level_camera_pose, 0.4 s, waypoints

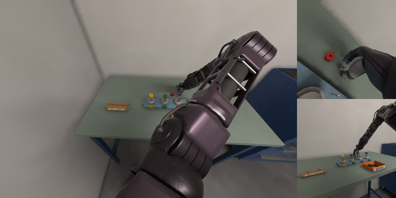R 230 494 537, 0 100 0, 0 0 100, 27, tips 13 20 104, 20 60 105, 5 59 105, -8 34 55, -18 33 50. Base. Head -61 46. Camera 1370, 0 72 69, 100 0 0
R557624384500600500500500600027t500500500i500500500m500500500r500500500l500500500 B500500500 E500500

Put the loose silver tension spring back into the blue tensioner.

R557625384500600500500500600026i500498500
